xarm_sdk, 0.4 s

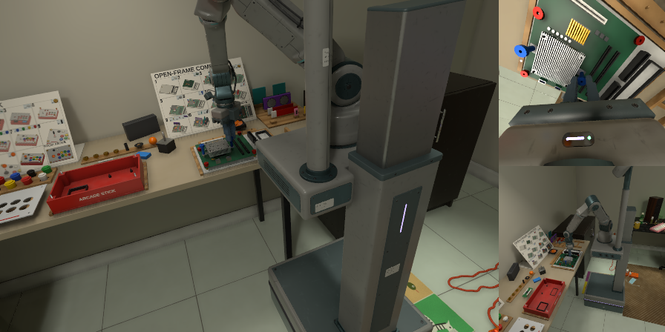R 369 259 81, 0 0 -100, 54 -84 0, 15. Base. Camera -582 492 544, 81 -25 -52, -35 -93 -11
arm.set_servo_cartesian([369.3, 259.4, 80.6, -180.0, 0.2, 32.7])
arm.set_gripper_position(120)
base.move(0.0, 0.0, 0.0)

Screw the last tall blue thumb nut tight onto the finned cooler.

arm.set_servo_cartesian([369.2, 260.0, 80.8, -180.1, -0.3, 3.2])
arm.set_gripper_position(2)
